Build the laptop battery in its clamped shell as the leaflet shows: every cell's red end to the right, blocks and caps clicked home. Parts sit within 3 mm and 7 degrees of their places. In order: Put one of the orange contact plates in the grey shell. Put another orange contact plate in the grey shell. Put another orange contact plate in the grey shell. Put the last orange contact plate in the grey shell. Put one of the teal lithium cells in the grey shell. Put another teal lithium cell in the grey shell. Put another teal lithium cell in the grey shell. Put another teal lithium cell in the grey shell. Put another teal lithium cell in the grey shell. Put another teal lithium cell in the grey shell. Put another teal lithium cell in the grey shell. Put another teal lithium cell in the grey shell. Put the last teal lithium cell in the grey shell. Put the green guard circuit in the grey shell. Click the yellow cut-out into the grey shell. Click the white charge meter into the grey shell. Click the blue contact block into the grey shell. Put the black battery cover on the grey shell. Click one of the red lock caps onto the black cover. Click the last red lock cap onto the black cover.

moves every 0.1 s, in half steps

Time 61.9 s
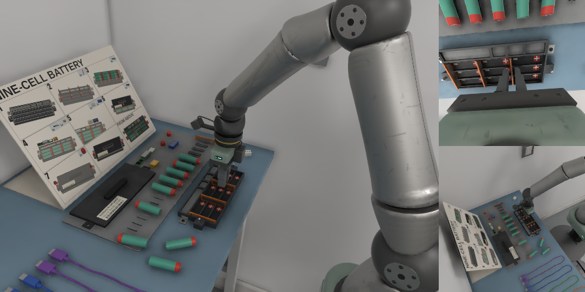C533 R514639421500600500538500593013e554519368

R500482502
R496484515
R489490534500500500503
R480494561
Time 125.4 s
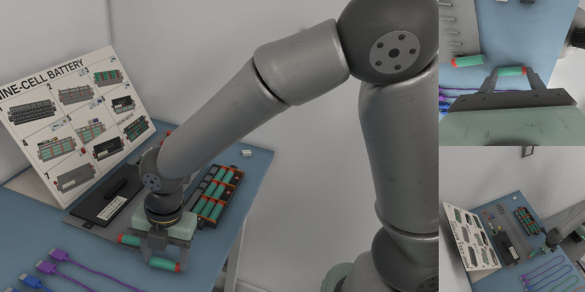C533 R484640357500600500597500478064e545517335

hold
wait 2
R500486500
R500472502
R503468504500498502500
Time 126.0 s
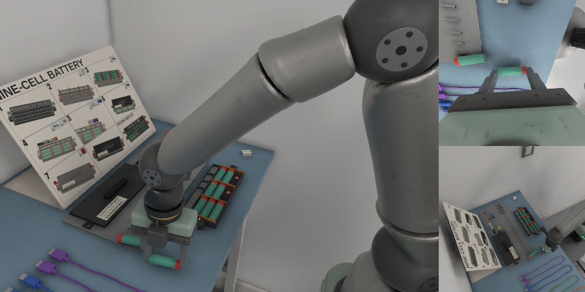C533 R484637357500600500597500478064e547516336

R505474509500492500500
R518482528500478500500
R532486552500460500500
R547488576500442500500
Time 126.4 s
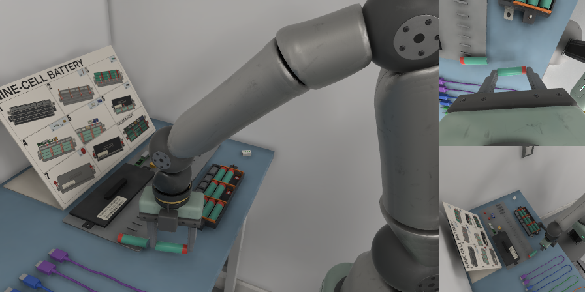C533 R488632364500600500600500495064e552514339

R555488591500430498500
R560490599500426498500
R560492599500426500500
R562498598500424500500
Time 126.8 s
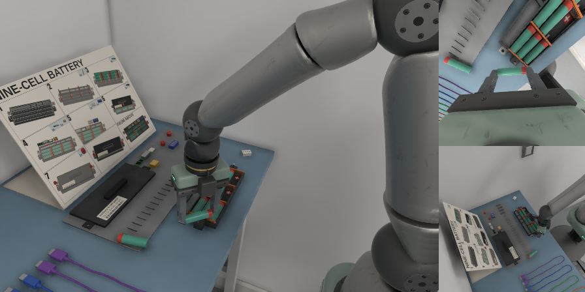C533 R501630385500600499588501548064e558513347

R560500599502424500500
R558502595502428500500
R553504587502434500500
R539506563500450500500
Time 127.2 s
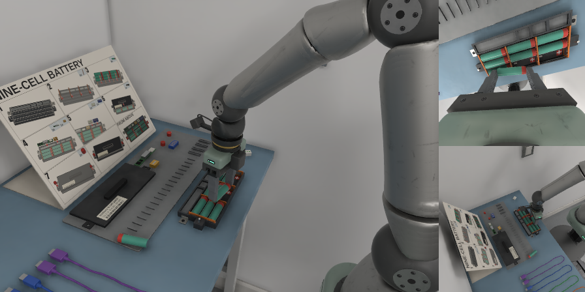C533 R514631406500600500550501586064e560513355

R523506537500470500500
R508512517502486500500
R503518506
hold
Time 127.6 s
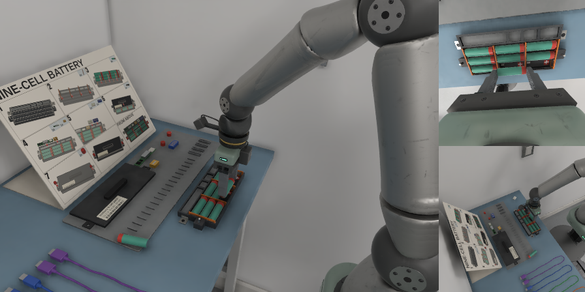C533 R517633411500600500537500593064e559514358

R500502498500500500500
hold
hold
R500500500
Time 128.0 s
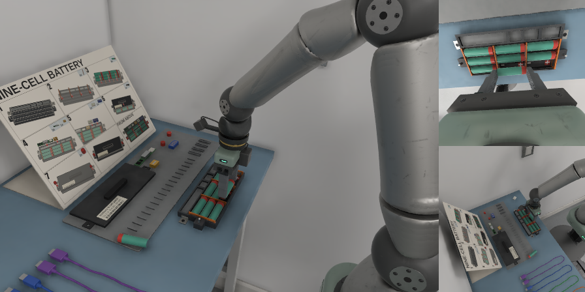C533 R517634411500600500537500593064e558514358

Re494502497
hold
hold
hold
R498502500
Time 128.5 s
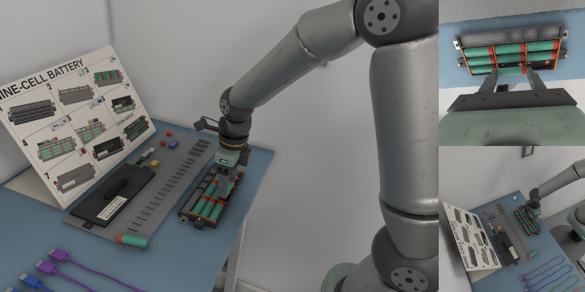C533 R517634411500600500538500593064e558514357

R498504500
R500508500
R500510500
R500510500
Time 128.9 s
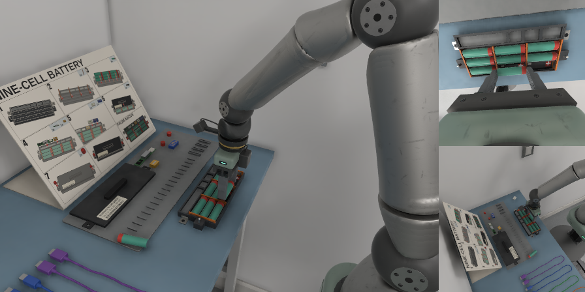C533 R516635411500600500538500593064e557515358

R500510500
R500512500
R500510500
R500506500
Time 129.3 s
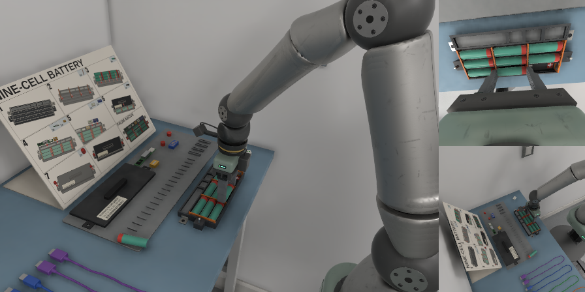C533 R516638411500600500537500593064e555516359

hold
hold
R500500500500500500510
R500500500500500500506
hold
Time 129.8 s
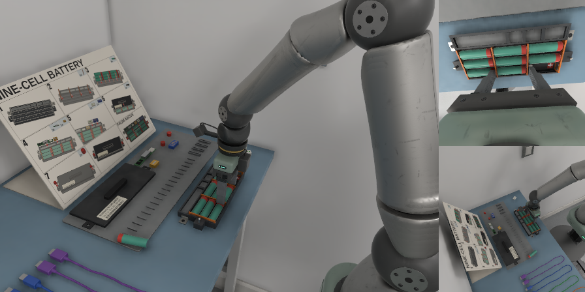C533 R516638411500600500537500593070e555516359

hold
hold
hold
R500490500
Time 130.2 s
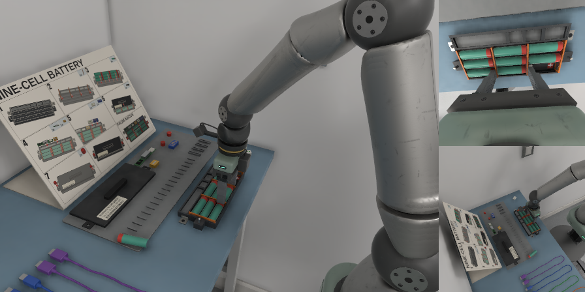C533 R516638411500600500537500593070e555516359

R498480498500496500511
R484482490500484500500
R468492476500468500500
R443498455500444500500
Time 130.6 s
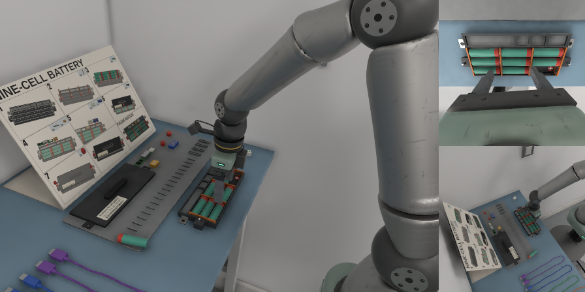C533 R513635408500600500525500597081e556515357

R423496438500422500500
R409496430500410498500
R405496427500406500500
R405496425500406500500
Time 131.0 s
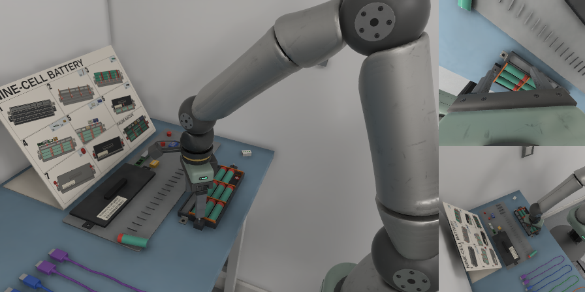C533 R494634393500600500461500592081e551516355

R407494424500406500500
R407496426498408500500
R409496430498412502500
R425496444500426502500
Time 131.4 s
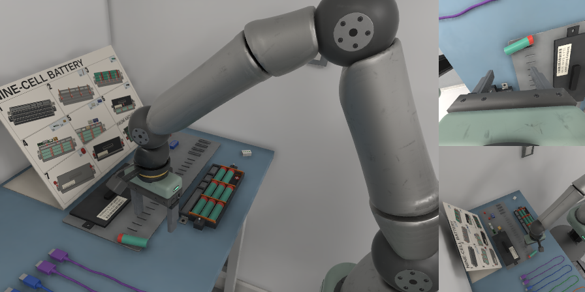C533 R474633377501600500410501544081e543520355

R446498459500446500500
R470502476500470500500
R489506491
R500504498500498502500
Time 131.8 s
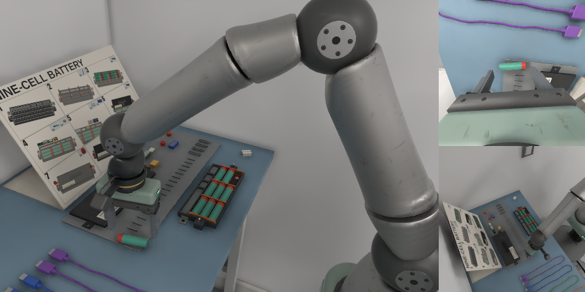C533 R466633371501600500402500519081e539523355

hold
hold
hold
hold
R498508500
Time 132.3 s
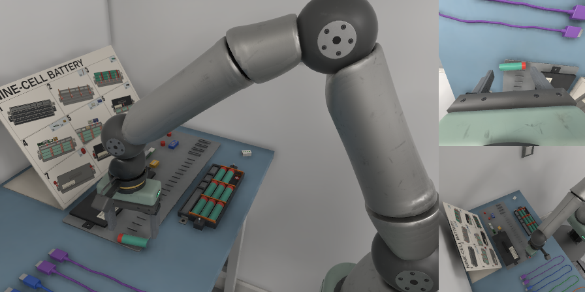C533 R466633371500600501402500519081e539523355

R496516499
R495520497
R500520498
R500516500
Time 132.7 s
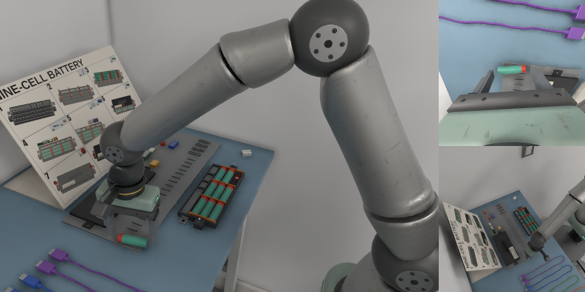C533 R466637370500600500402500519081e537524356

R500510500
R500504500
hold
R500500500498500500474
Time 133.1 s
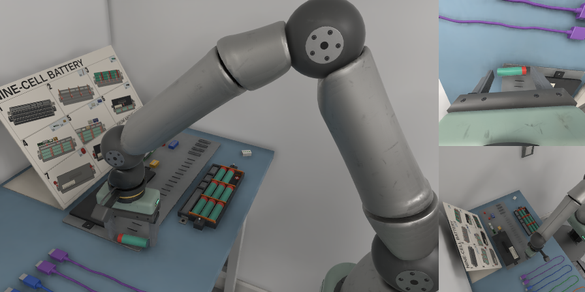C533 R466639370500600500402500519081e536525356

hold
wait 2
R500500500
hold
hold
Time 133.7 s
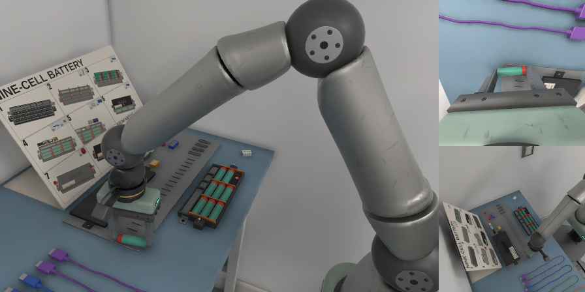C533 R466639370500600500402500519064e536525357

R500488500
R500476502500502500500
R507476505500506500500
R514486514500514500500
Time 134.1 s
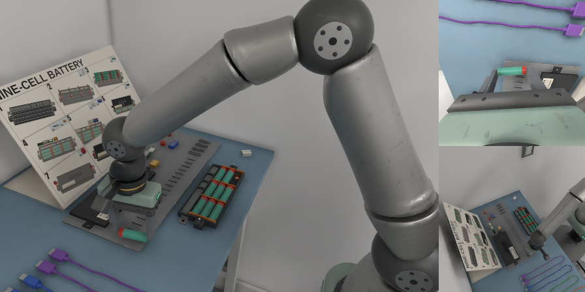C533 R467635371500600500402500522064e538523356

R533494532500530500500
R554496551500546500500
R570496569500560498500
R580498580500568498500
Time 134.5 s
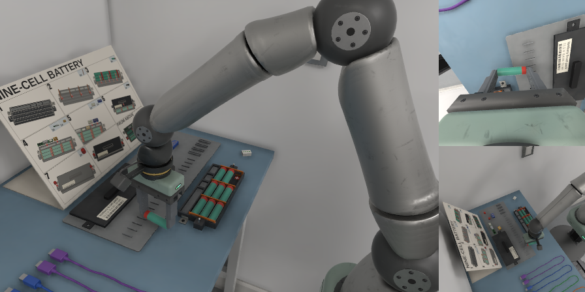C533 R479634384500600500418500557064e544520357

R584498583500574500500e533484501
R586498583502574500500
R586498581502574498500
R586498583500574498500
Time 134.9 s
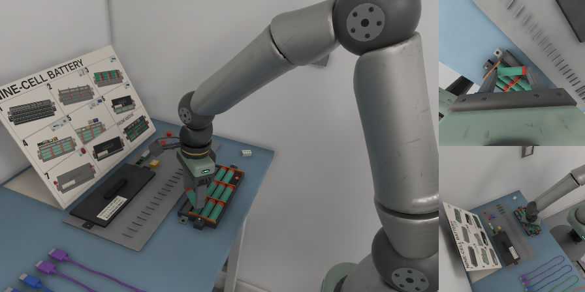C533 R498633402500600500462500593064e551517358

R584496583500574500500
R584498583500574500500
R582498577500570500500
R575498570500564498500
